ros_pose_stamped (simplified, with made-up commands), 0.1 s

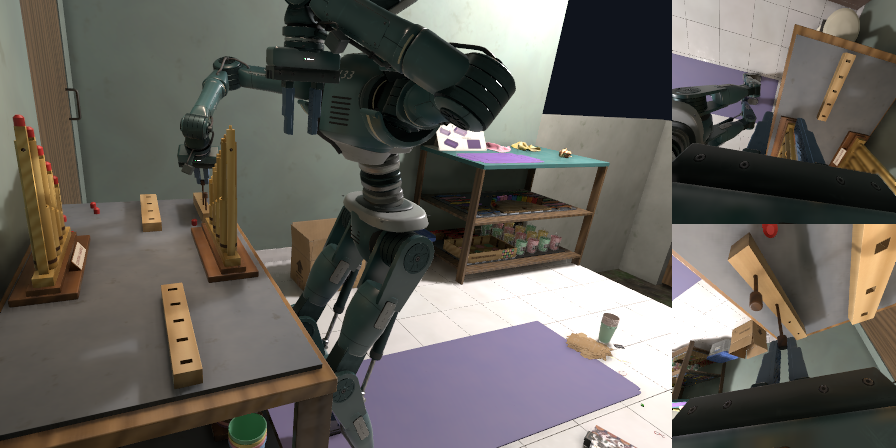R 400 -292 123, -14 -56 -82, 97 -25 0, 11. L 315 315 364, -1 0 -100, 100 2 -1, 31. Base. Camera 563 1011 456, -40 -85 -33, -91 40 8
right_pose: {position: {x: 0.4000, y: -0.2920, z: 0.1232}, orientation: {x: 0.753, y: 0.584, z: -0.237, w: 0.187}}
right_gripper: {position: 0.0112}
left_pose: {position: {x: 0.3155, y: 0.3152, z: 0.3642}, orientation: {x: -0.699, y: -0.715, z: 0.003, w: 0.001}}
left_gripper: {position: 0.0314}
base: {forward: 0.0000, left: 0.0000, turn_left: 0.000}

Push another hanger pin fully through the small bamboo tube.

right_pose: {position: {x: 0.3995, y: -0.2921, z: 0.1449}, orientation: {x: 0.754, y: 0.585, z: -0.234, w: 0.182}}
right_gripper: {position: 0.0003}
left_pose: {position: {x: 0.3157, y: 0.3153, z: 0.3647}, orientation: {x: -0.699, y: -0.715, z: 0.003, w: 0.000}}
base: {forward: -0.0001, left: 0.0002, turn_left: 0.000}
